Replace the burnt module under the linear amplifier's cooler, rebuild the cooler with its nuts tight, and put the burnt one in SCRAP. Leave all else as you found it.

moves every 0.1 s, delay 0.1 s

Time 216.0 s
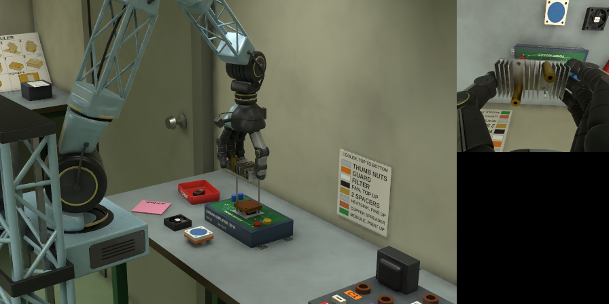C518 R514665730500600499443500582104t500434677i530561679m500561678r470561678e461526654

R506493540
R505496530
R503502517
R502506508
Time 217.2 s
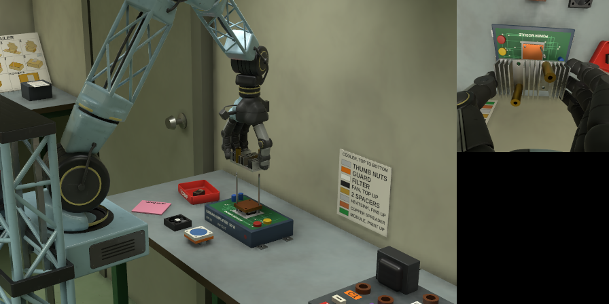C518 R515668745500600500443500582104t500434677i530561679m500561678r470561678e469531663

R498514499
R500511499
R500509500
R499508500
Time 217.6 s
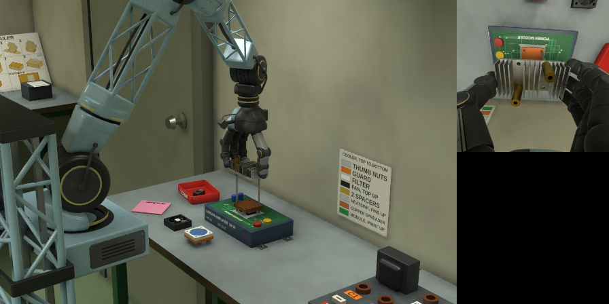C518 R515674744500600500443500582104t500434677i530561679m500561678r470561678e471532664

R499508500
hold
hold
hold
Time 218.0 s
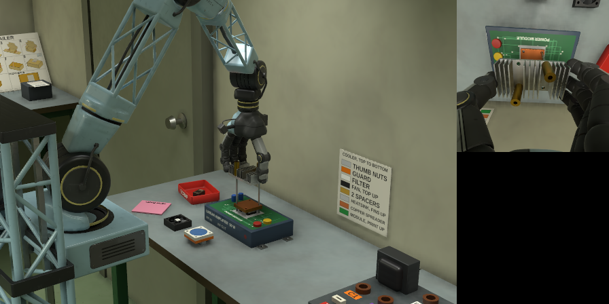C518 R515676745500600500443500582104t500434677i530561679m500561678r470561678e472534665

R500499500
R500500500
R500506500
R500513500
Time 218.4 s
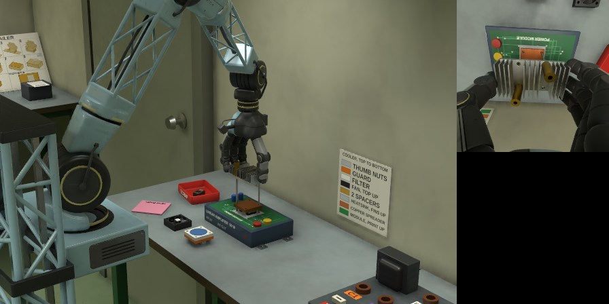C518 R515677745500600500443500582104t500434677i530561679m500561678r470561678e472534665

R500521500500501500500
R500525499
R500527500
R500526500
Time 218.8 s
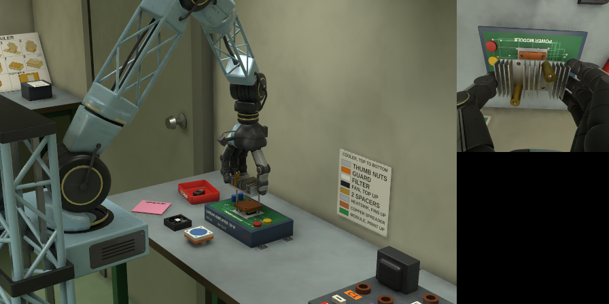C518 R515687744500600500444500583104t500434677i530561679m500561678r470561678e476537669

R500521500
R500515500
R500510500
R500507500
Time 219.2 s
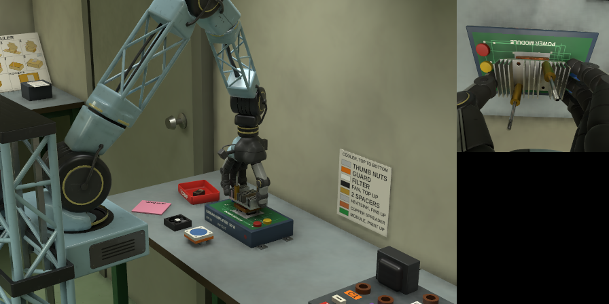C518 R515696745500600500444500583104t500433677i530561679m500561678r470561678e481541673

R500503500
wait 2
R500500500t500514500i500492500m500492500r500492500
Rt500500501i500500501m500500501r500500501
Rt500499500i500501500m500501500r500501500
Ri500501500
Ri500501500m500501500r500501500
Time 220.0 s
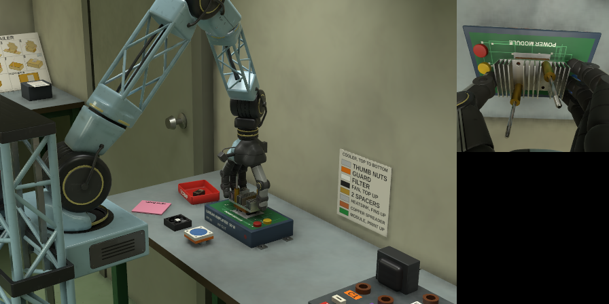C518 R515697745500600500444500583108t500431676i530563679m500562678r470562678e481542674

Rt500499500i500501500m500501500r500501500
Rt500496500i500505500m500505500r500505500
Rt500493500i500508500m500508500r500508500
Ri500509500m500509500r500509500
Ri500506499
Rt500499499
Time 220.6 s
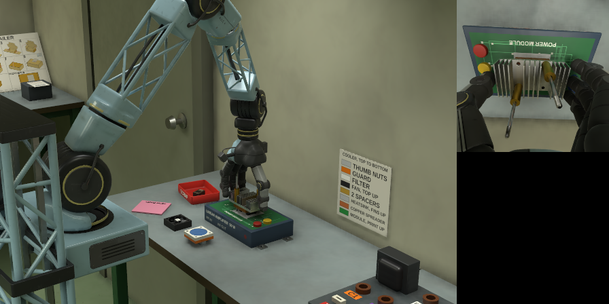C518 R515697745500600500444500583121t500426677i530570679m500570679r470570679e482542674

hold
hold
hold
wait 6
R500493499
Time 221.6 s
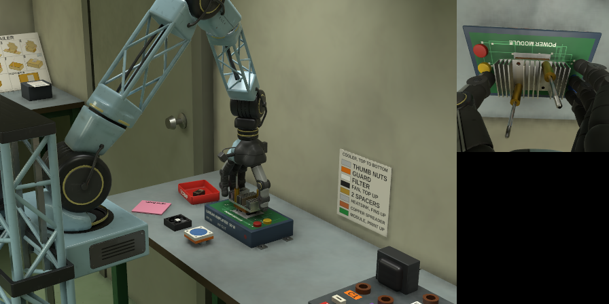C518 R515697745500600500444500583125t500425676i530573678m500573679r470572679e481542674

R500486499t500504500i500498500m500500499r500500499
R500478500t500507500i500495500m500496499r500496499
R500474500t500510500i500491500m500493500r500493500
R497475500t500510500i500490500m500491500r500491500
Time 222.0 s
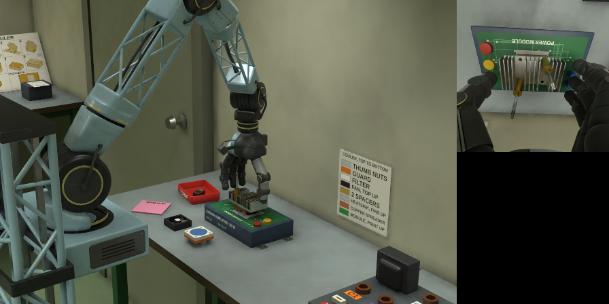C518 R515690745500600500444500583118t500429676i530570678m500570678r470570678e479539671

R492481500t500508500i500489500m500490500r500489500
R482492501i500489500m500489500r500489500
R471504503t500505500i500489500m500489500r500489500
R458512504500499500500t500506500i500495500m500489500r500490500
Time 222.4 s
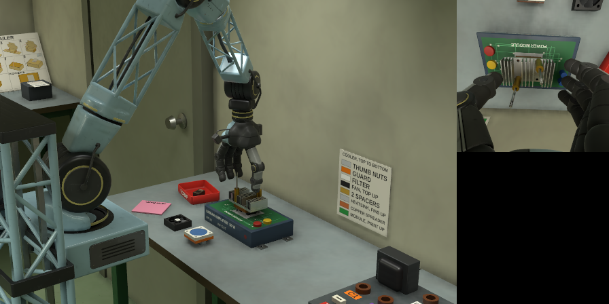C518 R507685745500600500444500583095t500438676i530555678m500556678r470556678e472535669

R449517503t500508500i500495500m500495500r500495500
R443518504t500509500i500496500m500496500r500496500
R441518504t500499500i500498500r500498500
R443519504t500508500i500493500m500493500r500493500
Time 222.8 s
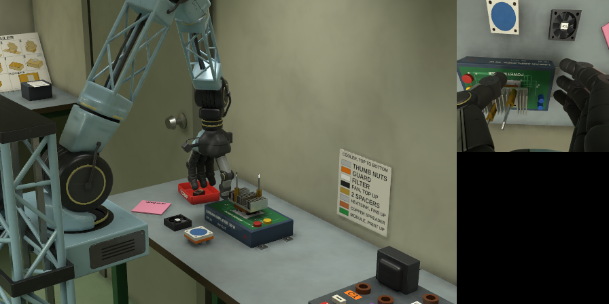C518 R486691747500600500443500582082t500445676i530550678m500550678r470550678e467533674

R447520503t500502500i500499500m500499500r500499500
R458524503t500505500i500498500m500498500r500498500
R471527502t500501500i500502500m500502500r500502500
R485524501t500501500i500501500
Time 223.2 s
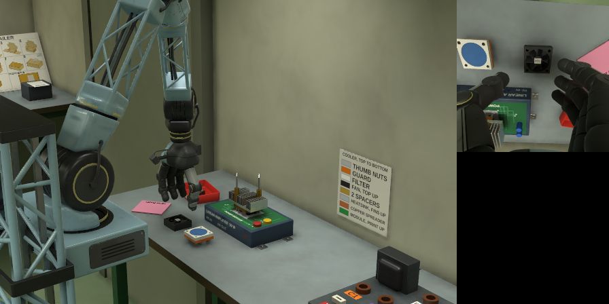C518 R465703748501600500443501582075t500449676i530547678m500547678r470547678e459535686

R495518500
R499509500
hold
R501500500
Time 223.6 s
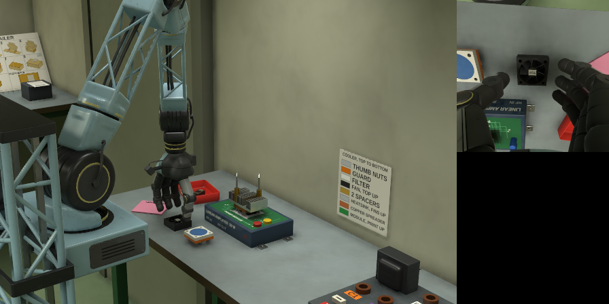C518 R463708748500600500443500582076t500449676i530548678m500548678r470548678e460538690

hold
hold
hold
R500506499500499500500
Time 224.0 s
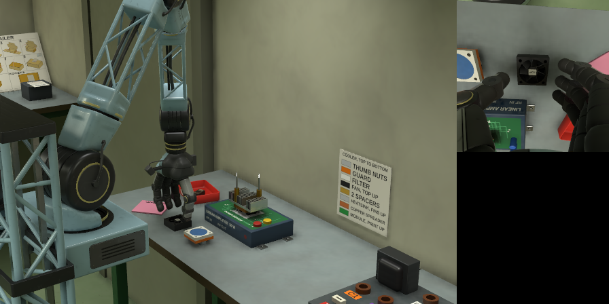C518 R463708748500600500443500582076t500449676i530548678m500548678r470548678e460538690

R500512499500498500500
R500516500
R500516500t500502500i500498500m500498500r500498500
R500513500t500505500i500495500m500495500r500495500
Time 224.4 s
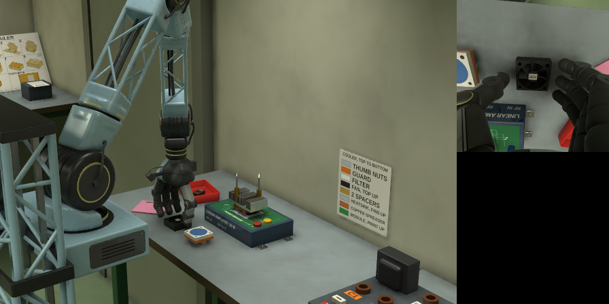C518 R463714748500600500442500581076t500449676i530548678m500548678r470548678e462542695

R500508500t500509500i500491500m500491500r500491500
R500504500t500511500i500490500m500489500r500489500
Rt500512500i500490500m500490500r500490500
Rt500503500i500498500m500499500r500499500
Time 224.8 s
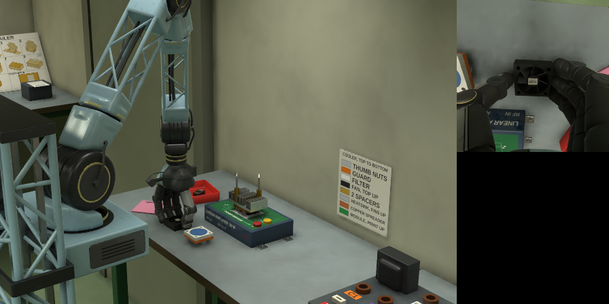C518 R463717748500600500442500581057t500458676i530538678m500538678r470538678e462543697

Rt500508498i500497499m500497499r500497499
Rt500513497i500494499m500494499r500494499
Rt500513497
Rt500514497i500492499m500492499r500492499
hold
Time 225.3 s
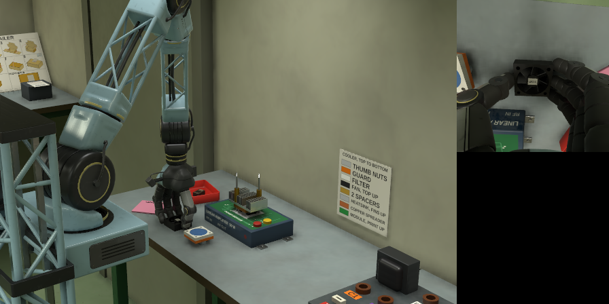C518 R464717748500600500442500581056t500460676i530538678m500538678r470538678e462543697

hold
R500494500i500492499
R500488500
R500480499
R500474500
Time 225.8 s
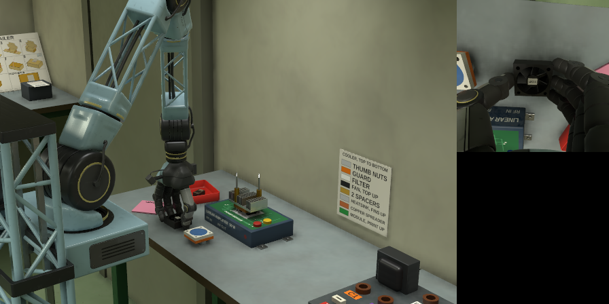C518 R464714748500600500442500581055t500460676i530538678m500538678r470538678e462541695

R500464500
R500455500
R501448499
R503444499
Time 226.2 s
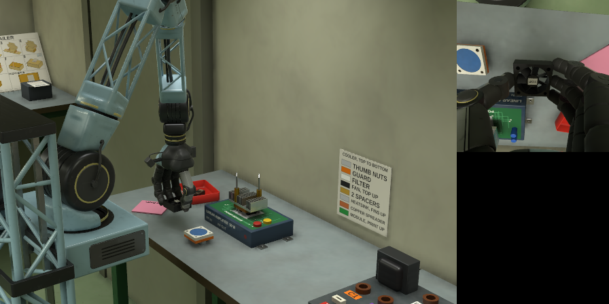C518 R463699748501600500442500581055t500460676i530538678m500538678r470538678e458533683

R511447499
R521453499
R535464499
R545475497
